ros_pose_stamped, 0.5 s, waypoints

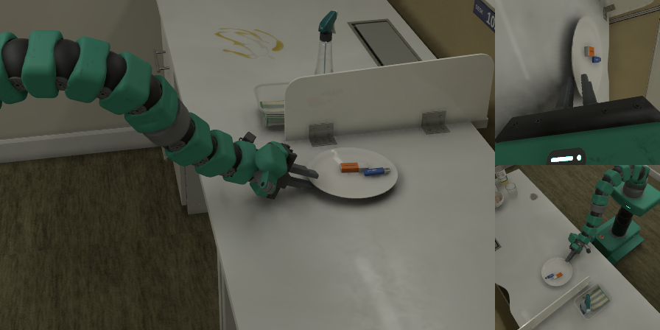R 801 143 775, 87 16 -46, 45 8 89, 16. Camera 412 -1274 1778, 15 82 -55, 98 -18 -1
pose: {position: {x: 0.8012, y: 0.1432, z: 0.7754}, orientation: {x: 0.546, y: 0.656, z: 0.400, w: 0.334}}
gripper: {position: 0.0155}

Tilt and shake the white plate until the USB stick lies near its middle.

pose: {position: {x: 0.8097, y: 0.1443, z: 0.7746}, orientation: {x: 0.546, y: 0.656, z: 0.400, w: 0.334}}
